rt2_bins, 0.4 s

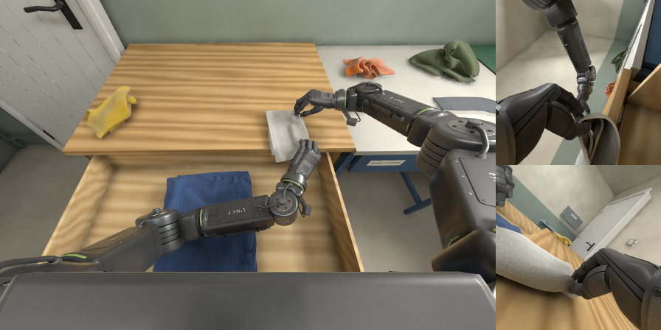R 628 -177 177, 13 57 -81, 18 79 59, 3, tips 12 30 105, 18 45 106, 4 47 106, -11 38 102, -23 40 92. L 459 -172 180, 86 -12 -50, -34 58 -74, 18, tips 13 -24 104, 18 -55 105, 3 -55 105, -11 -55 103, -24 -56 92. Base. Head 0 57. Camera 124 -2 637, 54 0 -84, 0 -100 0

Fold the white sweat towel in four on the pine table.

0 128 128 128 128 128 128 255 128 128 128 128 128 128 128 128 128 128 128 128 128 128 128 108 155 138 117 142 136 197 128 128 128 128 128 128 128 128 128 128 128 128 128 128 128 128 128 128 128 128
